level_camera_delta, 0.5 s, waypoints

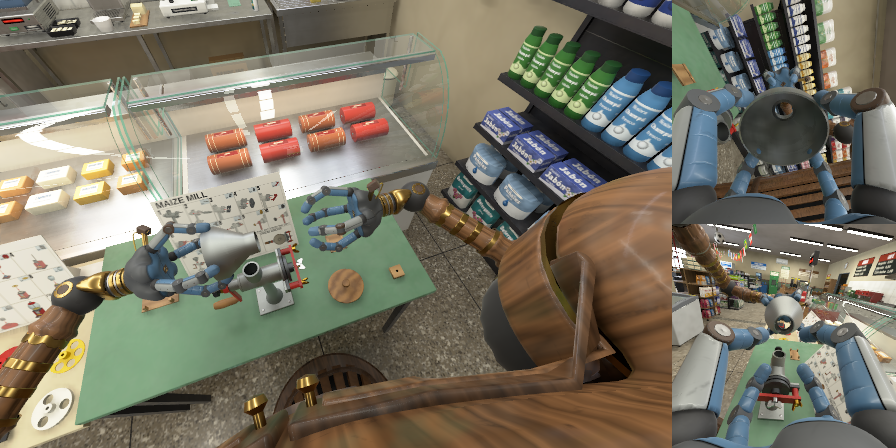R -58 522 354, -94 0 -33, -26 60 75, 66, tips 0 -42 179, 43 0 179, 0 43 179, -43 0 179. L -279 528 277, 94 -3 34, -19 -87 46, 116, tips 0 68 179, 68 0 179, 0 -67 179, -67 0 178. Base. Camera 900, 0 82 57, 100 0 0

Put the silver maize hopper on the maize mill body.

R500500500500500500499t500500500i500500500m500500500r499500500 L499502507525502529485t500485498i476500496m500524496r524500496 B500500500
